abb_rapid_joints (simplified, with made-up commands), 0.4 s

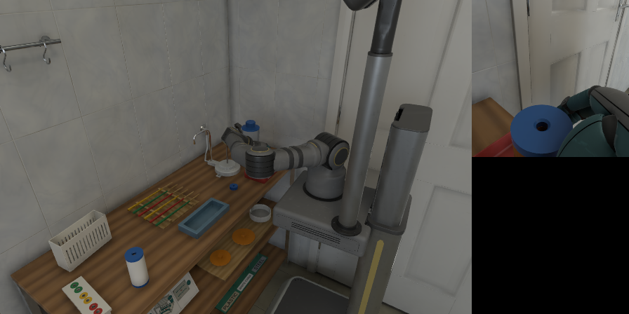R joints -62 85 -82 110 33 69 143, 394 -153 132, 24 -64 -73, -94 -35 0, 44, tips 12 9 105, 18 65 105, 3 66 105. Torso joints 570. Base. Camera -166 954 783, 47 -74 -48, -85 -52 -2
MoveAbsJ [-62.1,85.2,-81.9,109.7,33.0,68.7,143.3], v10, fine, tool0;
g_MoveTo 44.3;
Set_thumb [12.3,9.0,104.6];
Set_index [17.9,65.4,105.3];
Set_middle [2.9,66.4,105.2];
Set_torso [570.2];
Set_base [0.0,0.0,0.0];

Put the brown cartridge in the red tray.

MoveAbsJ [-61.1,85.8,-79.9,109.1,34.7,67.8,143.8], v40, fine, tool0;
g_MoveTo 29.6;
Set_thumb [13.7,26.4,102.5];
Set_index [17.6,54.2,103.3];
Set_middle [3.2,60.8,104.2];
Set_torso [568.1];
Set_base [0.0,-0.1,0.0];
